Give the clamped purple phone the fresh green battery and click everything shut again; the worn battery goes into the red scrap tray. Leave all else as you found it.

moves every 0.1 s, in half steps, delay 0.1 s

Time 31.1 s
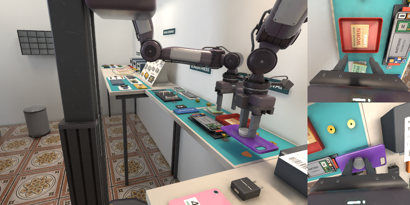C518 R571566369500600500512500401034e552457309 L581571439500600500403500476066e495508455

L476500573500512500500
L482504556500510500500
L488510536500506500500
L493516520
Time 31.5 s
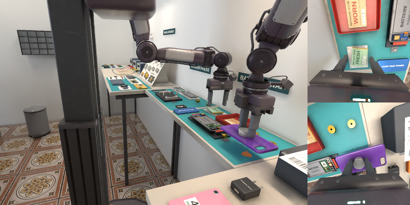C518 R571566369500600500512500401034e552457309 L576572453501600500401501485066e489509458

L494516510500502500500
L497512503
L498506500
L498502499
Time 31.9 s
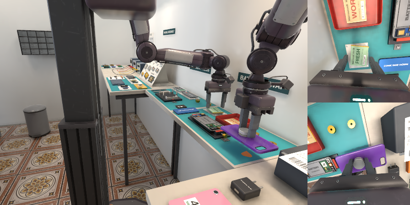C518 R571566369500600500512500401034e552457309 L576576455501600500401500486066e489509460

L498500499
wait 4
L500498500
hold
hold
